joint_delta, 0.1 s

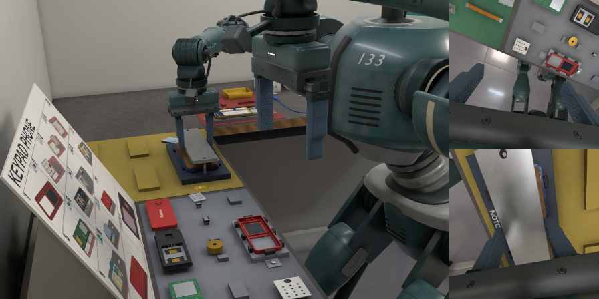R joints 107 85 -103 136 -86 91 151, 300 -316 56, 0 1 -100, 98 -18 -1, 56. L joints 137 48 -107 110 125 -98 60, 367 197 248, 0 0 -100, 0 -100 0, 110. Torso joints 273. Base. Camera 699 734 475, -38 -85 -37, -91 42 -3

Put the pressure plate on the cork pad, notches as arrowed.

R493500496501491492501492
